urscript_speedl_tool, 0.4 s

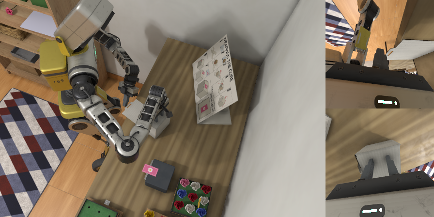R 24 1155 588, 6 100 -4, -61 0 -79, 35. L -166 1291 734, -21 80 -56, 77 -21 -60, 0. Base. Camera 1290, 3 88 48, 100 -4 0

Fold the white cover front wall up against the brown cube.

speedl(in_tool([0.000, 0.000, 0.000, 0.00, 0.00, 0.00]), a=5) # right
rq_move(175) # right
speedl(in_tool([-0.013, 0.019, -0.018, -0.02, -0.01, 0.01]), a=5) # left
rq_move(255) # left
set_base([0.000, 0.000, 0.000])
